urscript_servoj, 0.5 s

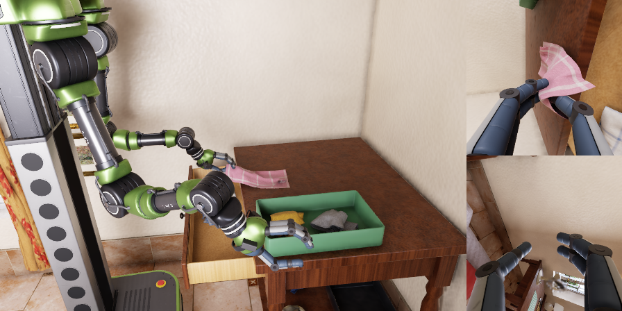R joints 45 15 101 10 -85 -30, 582 -610 1012, 90 -28 -32, 34 2 94, 40, tips 0 -29 145, 12 28 147, -12 28 146. L joints -9 -16 106 -2 -62 3, 538 155 841, 93 -10 -36, -36 4 -93, 0, tips 0 5 145, 12 -2 146, -12 -4 148. Torso joints 650. Base. Camera 369 -1182 1542, 12 89 -43, 99 -16 -5
servoj([0.7890, 0.2562, 1.7550, 0.1792, -1.4840, -0.5261]) # right
rq_move(175) # right
set_thumb([0.000, -0.029, 0.145]) # right
set_index([0.012, 0.028, 0.147]) # right
set_middle([-0.012, 0.028, 0.146]) # right
servoj([-0.1631, -0.2734, 1.8568, -0.0321, -1.0773, 0.0609]) # left
rq_move(255) # left
set_thumb([0.000, 0.005, 0.145]) # left
set_index([0.012, -0.002, 0.146]) # left
set_middle([-0.012, -0.004, 0.148]) # left
set_torso([0.650])
set_base([0.000, 0.000, 0.0000])

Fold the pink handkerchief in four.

servoj([-0.1626, -0.2568, 1.8828, -0.0281, -1.1387, 0.0588]) # left
set_thumb([0.000, -0.026, 0.123]) # left
set_index([0.012, 0.022, 0.131]) # left
set_middle([-0.012, 0.024, 0.131]) # left
